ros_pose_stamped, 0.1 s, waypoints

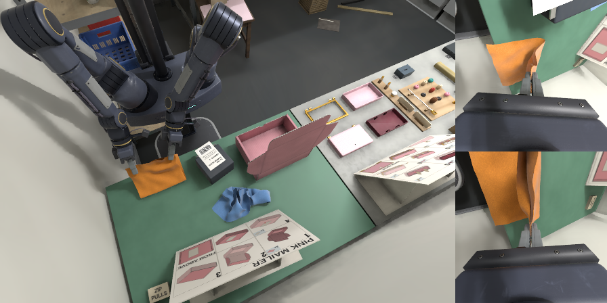R 378 -258 918, 50 -13 -86, 86 1 50, 2. L 383 -110 919, 44 -46 -77, 87 1 50, 2. Base. Camera 855 -50 1754, -42 17 -89, 42 91 -3
right_pose: {position: {x: 0.3778, y: -0.2576, z: 0.9180}, orientation: {x: 0.688, y: 0.674, z: 0.138, w: 0.230}}
right_gripper: {position: 0.0024}
left_pose: {position: {x: 0.3826, y: -0.1095, z: 0.9193}, orientation: {x: 0.704, y: 0.622, z: 0.013, w: 0.342}}
left_gripper: {position: 0.0022}
base: {forward: 0.0000, left: 0.0000, turn_left: 0.000}

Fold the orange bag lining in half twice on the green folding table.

right_pose: {position: {x: 0.3488, y: -0.2569, z: 0.8875}, orientation: {x: 0.683, y: 0.663, z: 0.170, w: 0.255}}
right_gripper: {position: 0.0003}
left_pose: {position: {x: 0.3528, y: -0.1104, z: 0.8877}, orientation: {x: 0.704, y: 0.607, z: 0.043, w: 0.367}}
left_gripper: {position: 0.0000}
base: {forward: 0.0003, left: -0.0001, turn_left: 0.000}
